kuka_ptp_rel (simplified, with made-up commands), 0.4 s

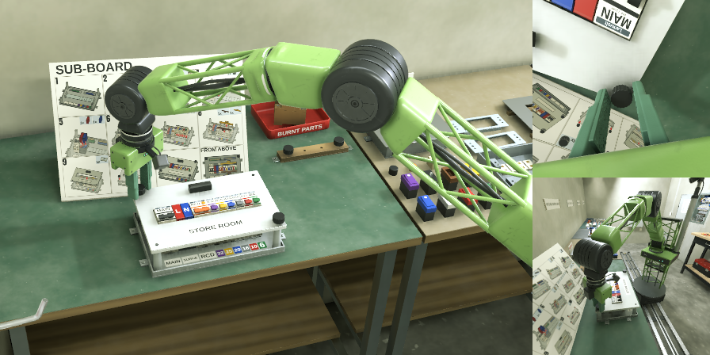R joints -11 55 59 0 67 -168, 1070 204 78, 0 0 -100, 1 100 0, 30. Torso joints 566. Base. Camera 176 1213 1165, 40 -68 -61, -84 -54 5

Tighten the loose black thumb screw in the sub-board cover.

PTP_REL {A1 -0.02, A2 0.00, A3 0.04, A4 -0.04, A5 -0.05, A6 34.66}
GRIP(10.0)
